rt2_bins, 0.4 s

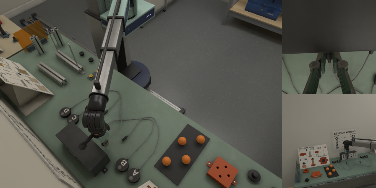R 604 -743 833, 0 0 -100, -100 0 0, 12. Camera 1008 -886 1734, -41 43 -81, 75 66 -4

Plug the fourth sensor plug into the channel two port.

0 128 113 128 128 128 128 254
